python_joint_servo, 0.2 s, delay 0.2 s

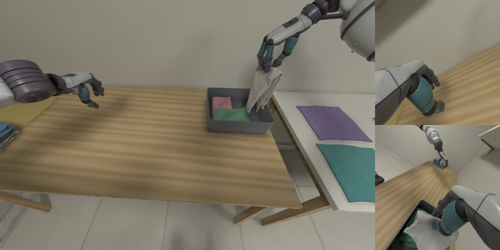R joints 109 54 -66 80 115 -89 -59, 764 -326 1123, 1 0 -100, 4 100 0, 4, tips 21 39 154, 34 63 155, 5 64 156. L joints 119 81 -99 124 42 -52 63, 698 388 1014, 26 0 -97, -97 -4 -26, 44, tips 21 -26 153, 30 -90 154, 6 -91 154. Torso joints 443. Base. Head 0 49. Camera 212 0 1395, 66 0 -75, 0 -100 0
right.servo_j([1.910, 0.946, -1.147, 1.394, 2.008, -1.548, -1.037])
right.gripper.move(0.004)
right.move_thumb(0.021, 0.039, 0.154)
right.move_index(0.034, 0.063, 0.155)
right.move_middle(0.005, 0.064, 0.156)
left.servo_j([2.076, 1.408, -1.720, 2.159, 0.730, -0.910, 1.108])
left.gripper.move(0.044)
left.move_thumb(0.021, -0.026, 0.153)
left.move_index(0.030, -0.090, 0.154)
left.move_middle(0.006, -0.091, 0.154)
torso.move(0.443)
base.move(0.000, 0.000, 0.000)
head.move(-0.001, 0.851)

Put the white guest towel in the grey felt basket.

right.servo_j([1.868, 0.955, -1.144, 1.393, 1.993, -1.520, -1.061])
right.gripper.move(0.000)
right.move_thumb(0.025, 0.070, 0.142)
right.move_index(0.028, 0.043, 0.146)
right.move_middle(0.007, 0.051, 0.149)
left.gripper.move(0.045)
left.move_thumb(0.021, -0.025, 0.153)
